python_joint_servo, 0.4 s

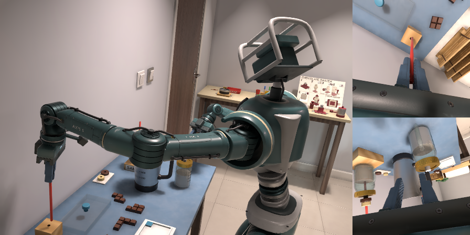R joints 26 52 -31 123 89 -65 -33, 389 -109 172, 13 76 -63, -98 19 2, 32. L joints 98 65 -93 59 88 -90 28, 514 560 233, 9 6 -99, -56 83 -1, 7. Torso joints 435. Base. Camera -213 1077 745, 48 -82 -33, -84 -53 10
right.servo_j([0.458, 0.911, -0.547, 2.154, 1.549, -1.134, -0.571])
right.gripper.move(0.032)
left.servo_j([1.719, 1.130, -1.631, 1.038, 1.540, -1.569, 0.496])
left.gripper.move(0.007)
torso.move(0.435)
base.move(0.000, 0.000, 0.000)

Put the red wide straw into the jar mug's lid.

left.servo_j([1.841, 1.366, -1.624, 1.502, 1.573, -1.690, 0.411])
